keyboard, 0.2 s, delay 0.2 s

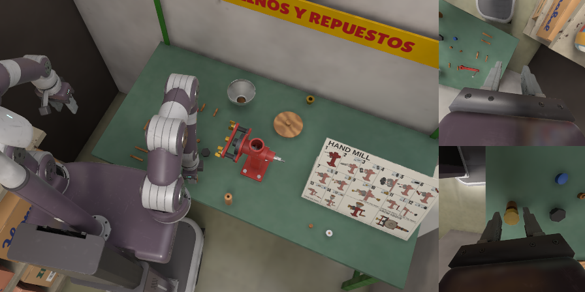R -160 1452 528, -1 100 0, 5 0 100, 46. L -547 1132 652, 0 100 -1, -98 0 18, 42. Base. Camera 1515, -4 91 41, 100 4 0

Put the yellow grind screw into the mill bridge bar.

R> x46
